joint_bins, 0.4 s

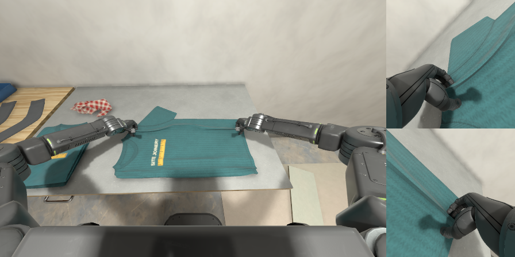R joints 73 50 -107 87 39 -37 68, 583 -265 814, 0 0 -100, 100 3 0, 32, tips 12 16 104, 18 61 105, 3 60 105, -11 58 102, -23 62 92. L joints 63 59 -93 86 43 -36 56, 570 338 814, 1 0 -100, -100 -3 -1, 34, tips 12 -15 104, 18 -63 105, 4 -61 105, -11 -58 102, -23 -76 91. Torso joints 749. Base. Head 0 52. Camera 128 0 1412, 62 0 -79, 0 -100 0

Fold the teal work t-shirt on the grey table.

127 130 129 132 125 126 130 57 128 133 128 128 124 128 128 124 129 128 123 128 128 123 128 126 131 129 133 124 127 131 65 128 125 128 128 133 128 128 133 128 128 133 128 128 128 128 128 128 128 128 128 128
